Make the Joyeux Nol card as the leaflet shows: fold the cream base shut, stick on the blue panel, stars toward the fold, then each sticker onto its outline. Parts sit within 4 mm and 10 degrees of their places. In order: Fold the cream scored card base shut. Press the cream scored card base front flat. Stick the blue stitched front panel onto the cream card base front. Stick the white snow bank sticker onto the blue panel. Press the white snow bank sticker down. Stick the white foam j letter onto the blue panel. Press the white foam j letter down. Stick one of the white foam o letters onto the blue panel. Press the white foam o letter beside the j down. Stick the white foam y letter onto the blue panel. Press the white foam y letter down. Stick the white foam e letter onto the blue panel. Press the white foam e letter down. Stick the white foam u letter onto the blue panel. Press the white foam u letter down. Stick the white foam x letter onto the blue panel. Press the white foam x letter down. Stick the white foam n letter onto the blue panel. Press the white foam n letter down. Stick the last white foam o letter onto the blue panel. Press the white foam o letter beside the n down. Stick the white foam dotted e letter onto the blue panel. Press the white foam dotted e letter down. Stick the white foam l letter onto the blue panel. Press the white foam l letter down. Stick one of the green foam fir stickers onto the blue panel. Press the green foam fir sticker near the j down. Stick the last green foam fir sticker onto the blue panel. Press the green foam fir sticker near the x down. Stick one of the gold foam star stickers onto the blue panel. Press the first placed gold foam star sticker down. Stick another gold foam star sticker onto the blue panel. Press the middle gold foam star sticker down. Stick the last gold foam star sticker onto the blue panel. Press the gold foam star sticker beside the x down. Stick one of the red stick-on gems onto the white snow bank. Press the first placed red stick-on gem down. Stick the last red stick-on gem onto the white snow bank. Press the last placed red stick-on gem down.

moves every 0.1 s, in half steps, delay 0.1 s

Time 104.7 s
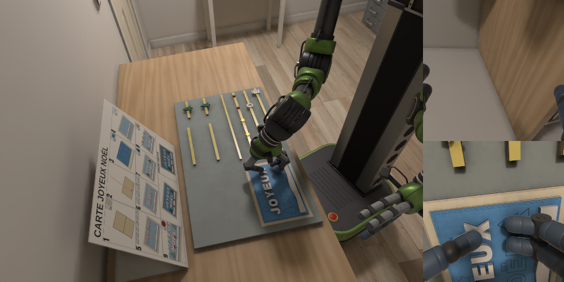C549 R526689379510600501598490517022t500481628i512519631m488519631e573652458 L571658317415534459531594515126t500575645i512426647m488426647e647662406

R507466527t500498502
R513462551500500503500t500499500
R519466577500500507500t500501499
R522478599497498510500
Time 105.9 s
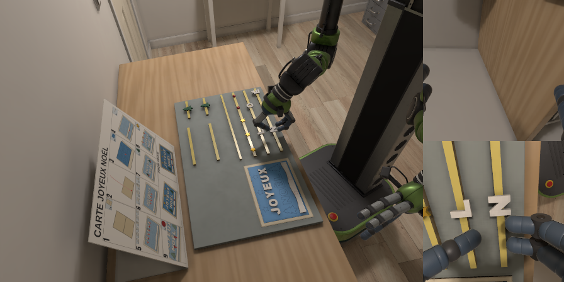C549 R535683418498600499598502518022t500480630i512519631m488519631e589662492 L571658317415534460531594515126t500575645i512426647m488426647e647662406

R504508518
hold
hold
hold
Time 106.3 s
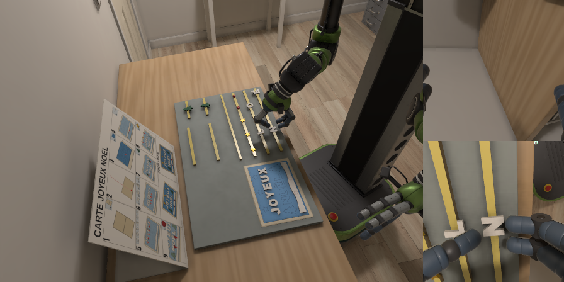C549 R536685422498600500598502518022t500480630i512519631m488519631e591662496 L571658317415534459531594515126t500575645i512426647m488426647e647662406

R502508501
R502516501
R502520501
R502516501
R502510501
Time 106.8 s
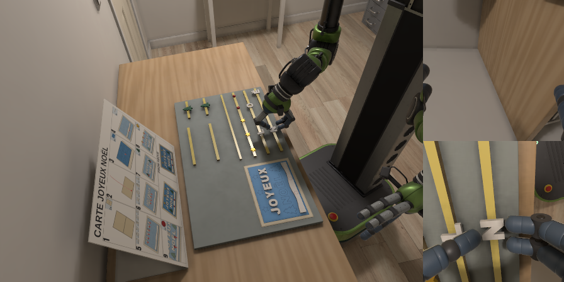C549 R536687422498600500598502518022t500480630i512519631m488519631e591662497 L571658317415534459531594515126t500575645i512426647m488426647e647662406

hold
hold
hold
Rt500505500i500495500m500494500
hold
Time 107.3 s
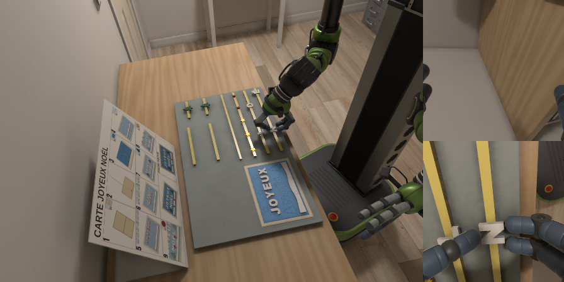C549 R536688422498600500598502518022t500480630i512519631m488519631e591662497 L571658317415534459531594515126t500575645i512426647m488426647e647662406

Rt500505500i500495500m500494499
Rt500501499i500500499m500499499
Rt500501498i500499498m500498498
hold
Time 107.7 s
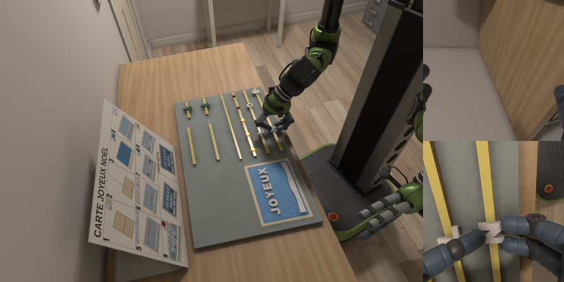C549 R536688422498600500598502518014t500484629i512515631m488515631e591662497 L571658317415534459531594515126t500575645i512426647m488426647e647662406

Rt500503499i500498500m500497499
hold
R500496503i500498500
R500490503
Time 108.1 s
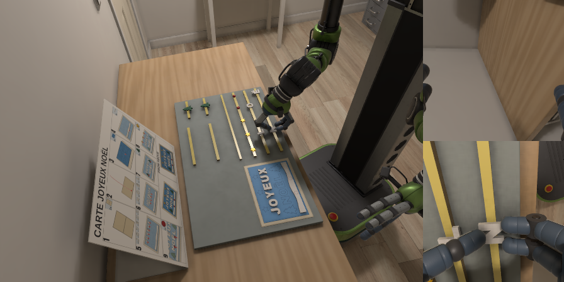C549 R536688422498600500598502518014t500484629i512515631m488515631e591662497 L571658317415534459531594515126t500575645i512426647m488426647e647662406

R501482498
R503472490
R503468472
R503472448
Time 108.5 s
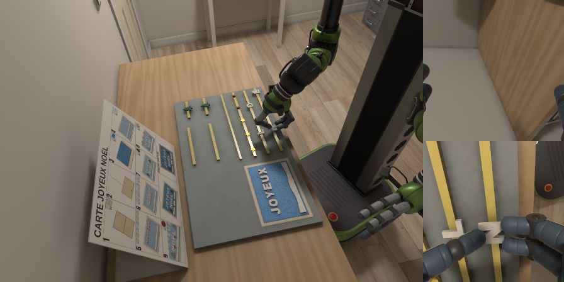C549 R536685421498600500598502518014t500484629i512515631m488515631e591662496 L571658317415534459531594515126t500575645i512426647m488426647e647662406

R503480424
R504488402
R505492390
R504494385
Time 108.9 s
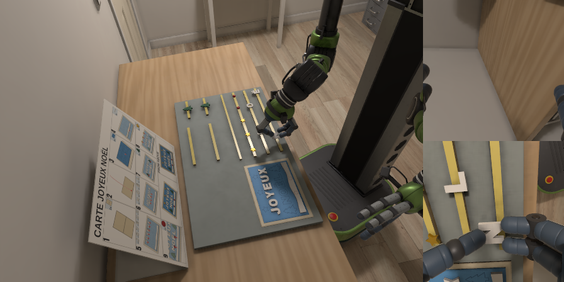C549 R536682407498600500598502518014t500484629i512515631m488515631e586661485 L571658317415534459531594515126t500575645i512426647m488426647e647662406

R505496383497502500500
R504498385
R504502385
R504504385
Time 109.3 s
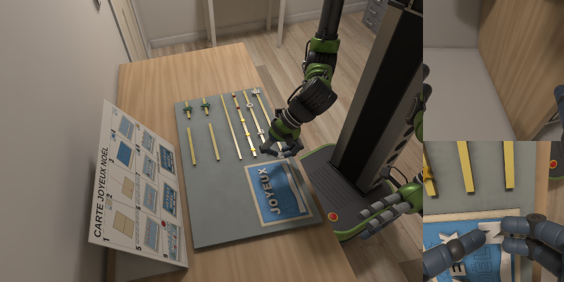C549 R536682386498600500598502517014t500484629i512515631m488515631e581657468 L571658317415534459531594515126t500575645i512426647m488426647e647662406

R504508387
R504510395
R503512409
R502512425
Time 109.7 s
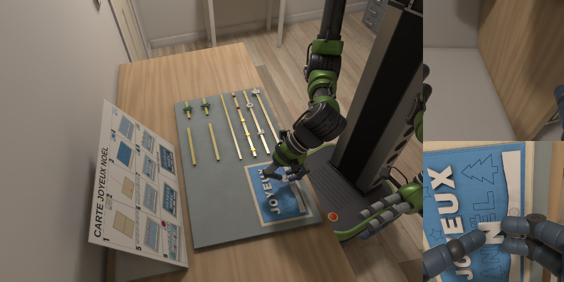C549 R536683365498600500598502517014t500484629i512515631m488515631e578649451 L571658317415534459531594515126t500575645i512426647m488426647e647662406

R502512442
R503512458
R501510474
hold
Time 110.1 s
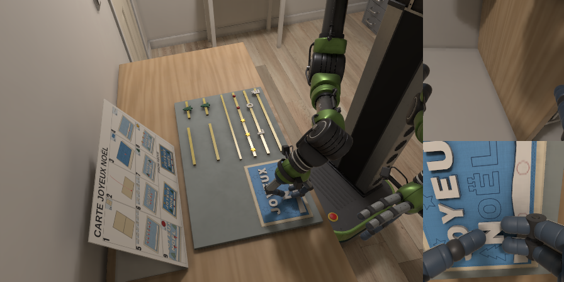C549 R536686355498600500598502517014t500484629i512515631m488515631e577643442 L571658317415534459531594515126t500575645i512426647m488426647e647662406

Ri500497498
hold
R500498503
hold
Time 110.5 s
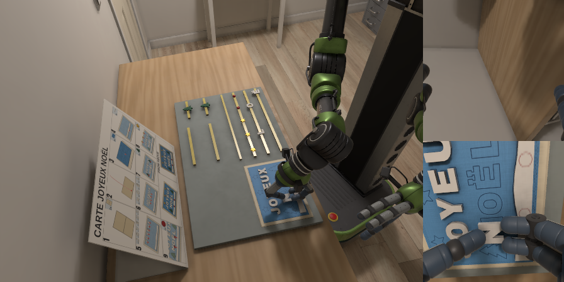C549 R536686354498600499598503517014t500484629i512515630m488515631e576642441 L571658317415534459531594515126t500575645i512426647m488426647e647662406

R502500501
R502504501500498500500
R503508502
R502512504
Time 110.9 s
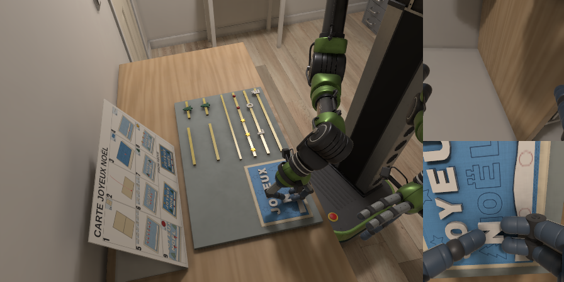C549 R536687354498600499598503518014t500484630i512515630m488515631e577642440 L571658317415534460531594515126t500575645i512426647m488426647e647662406

R500510503
hold
Rm500499500
R500498503
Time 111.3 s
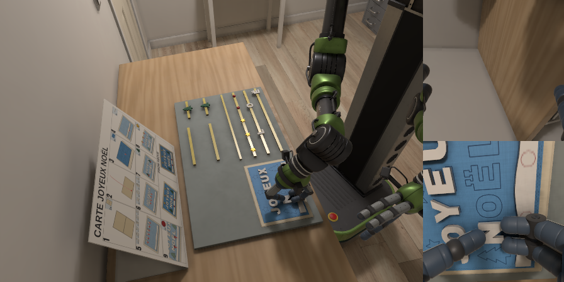C549 R537689354498600499598502518014t500484630i512515630m488515631e577643441 L571658317415534459531594515126t500575645i512426647m488426647e647662406

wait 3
Rt500502499i500498499
Rt500501500i500499500
Rt500499500i500501500m500501500
Rt500498500i500502500m500503500
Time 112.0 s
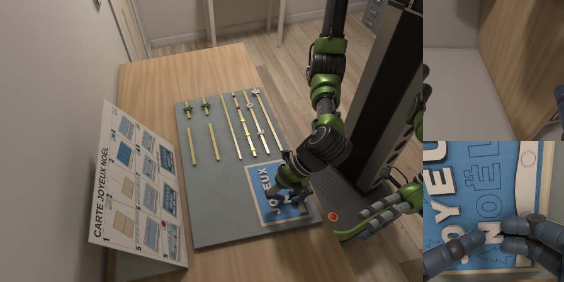C549 R537689354498600499598502518014t500484630i512515630m488515631e577643441 L571658317415534459531594515126t500575645i512426647m488426647e647662406

Rt500496500i500504500m500504500
Rm500504500
hold
hold
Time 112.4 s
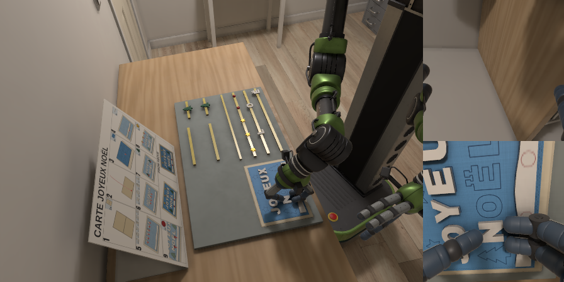C549 R537689354498600499598502518020t500481630i512518630m488518631e577643441 L571658317415534459531594515126t500575645i512426647m488426647e647662406

hold
R500492503m500500499
R503486502501500498500
R513486502502500487500
R525492503506500475500
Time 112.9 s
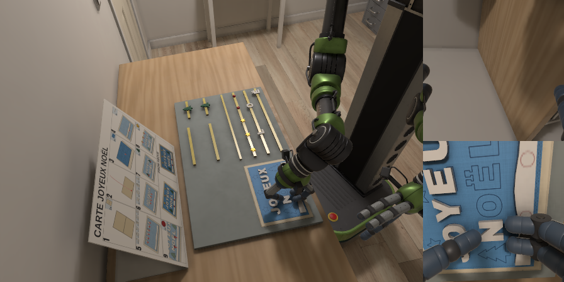C549 R537688354498600500598502518022t500480630i512519630m488519631e577642441 L571658317415534459531594515126t500575645i512426647m488426647e647662406

R522500503505500476500
R512504504
R503510502
R502514504
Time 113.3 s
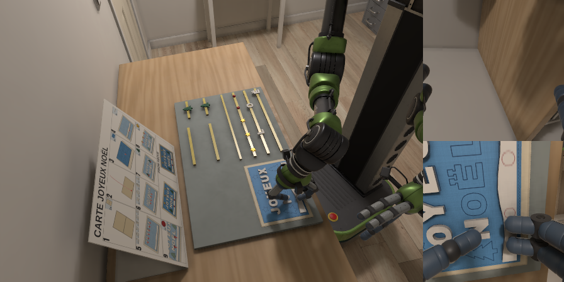C549 R540688354510600502598490518022t500480630i512519630m488519630e575641439 L571658317415534459531594515126t500575645i512426647m488426647e647662406

R502512504
hold
Rt500499501
hold
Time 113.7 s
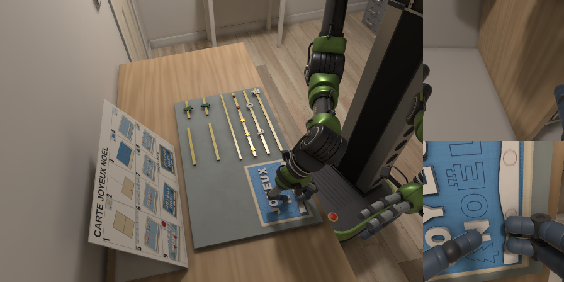C549 R540689354510600502598490518021t500481628i512519630m488519630e575641439 L571658317415534460531594515126t500575645i512426647m488426647e647662406

Rt500498502
R503506502
R503496502
R503482507t500497502
R497470528t500497502
R489464553t500499500
R480468587t500501499
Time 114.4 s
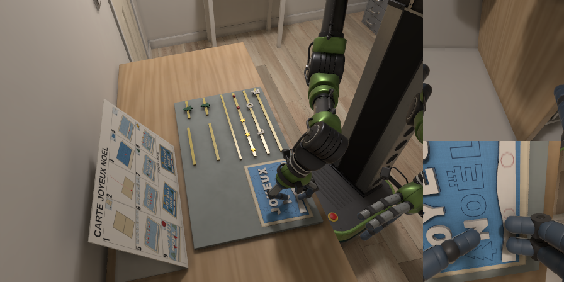C549 R540686355510599502598490518024t500479630i512519630m488519630e575641440 L571658317415534460531594515126t500575645i512426647m488426647e647662406

R474474612499500502500
R473482628499500504500
R471486634501500506500
R470490636500500507500
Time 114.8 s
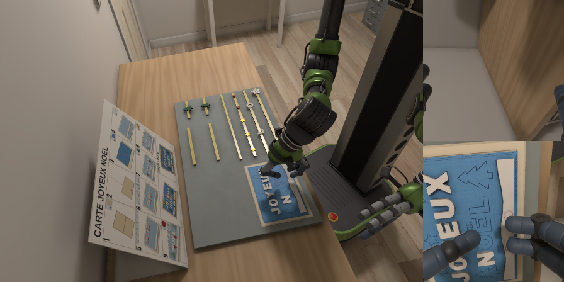C549 R536681372509600501598491518023t500479629i512519630m488519630e576650453 L571658317415534460531594515126t500575645i512426647m488426647e647662406

R470494636500500507500
R471496637499500509500
R471498637500500510500
R471500637500500510500
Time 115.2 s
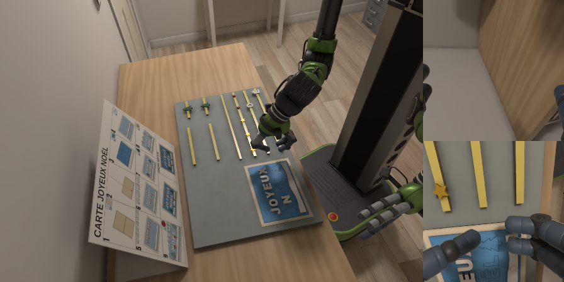C549 R531680396505600500598496518023t500479629i512519630m488519630e579658471 L571658317415534460531594515126t500575645i512426647m488426647e647662406

R470502636501500508500
R471504634500500507500
R471506634
R471508634499500504500
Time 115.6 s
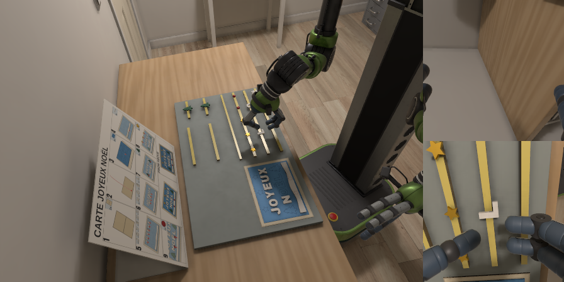C549 R526680420499600499598501518023t500479629i512519630m488519630e586662489 L571658317415534460531594515126t500575645i512426647m488426647e647662406

R472510630
R475512617
R478514600
R483514576
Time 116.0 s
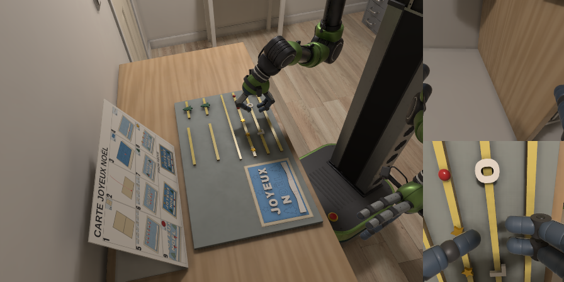C549 R521682443498600499598502518023t500479629i512519630m488519630e596662501 L571658317415534460531594515126t500575645i512426647m488426647e647662406

R489512553
R495506531
hold
hold
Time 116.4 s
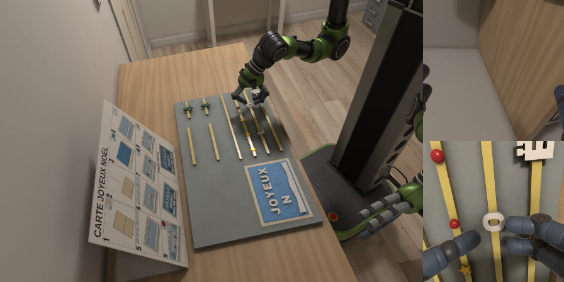C549 R518684454498600499598502518023t500479629i512519630m488519630e602661504 L571658317415534459531594515126t500575645i512426647m488426647e647662406

R502500501
hold
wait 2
R502508501
R502516501
